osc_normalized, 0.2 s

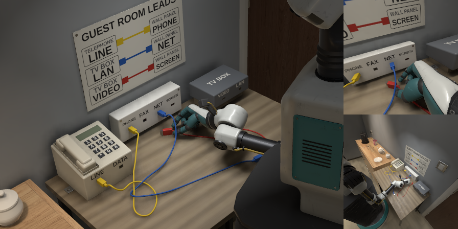R 554 -313 20, 67 40 -62, 60 -78 15, 8, tips 15 30 124, 15 63 125, 7 44 74, -10 40 66, -22 39 59. Base. Camera -204 886 1070, 44 -69 -57, -86 -50 -7

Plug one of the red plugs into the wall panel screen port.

[0.020, 0.015, -0.027, 0.000, 0.000, 0.000, 0.82, 0.000, 0.000, 0.000, 0.000, 0.000, 0.000, 0.000, 0.000, 0.000, 0.000, 0.000, 0.000, 0.000, 0.000, 0.000, 0.000, 0.000, 0.000]
